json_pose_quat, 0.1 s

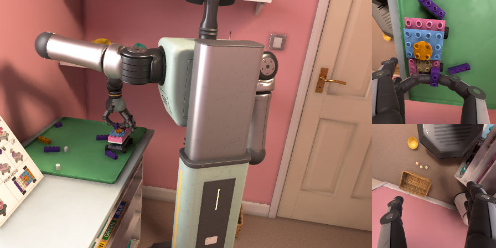R 348 -157 7, 0 0 -100, 0 100 0, 126, tips 0 -75 145, 23 74 147, 0 74 147, -23 74 147. L 415 246 90, -2 -6 -100, 46 89 -6, 10, tips 0 16 129, 23 -79 144, 0 -12 130, -23 -78 145. Base. Camera -959 452 716, 85 -34 -39, -33 -94 9
{"right": {"position": [0.348, -0.157, 0.007], "rotation": [0.001, 0.000, -1.000, 0.000], "gripper": 0.126, "thumb": [0.000, -0.075, 0.145], "index": [0.023, 0.074, 0.147], "middle": [0.000, 0.074, 0.147], "ring": [-0.023, 0.074, 0.147]}, "left": {"position": [0.415, 0.246, 0.090], "rotation": [0.002, -0.235, -0.971, 0.030], "gripper": 0.010, "thumb": [0.000, 0.016, 0.129], "index": [0.023, -0.079, 0.144], "middle": [0.000, -0.012, 0.130], "ring": [-0.023, -0.078, 0.145]}, "base": [0.000, 0.000, 0.000]}

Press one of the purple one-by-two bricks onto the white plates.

{"left": {"position": [0.415, 0.246, 0.085], "gripper": 0.000, "thumb": [0.000, 0.000, 0.119], "index": [0.023, -0.079, 0.145], "middle": [0.000, 0.012, 0.114]}}
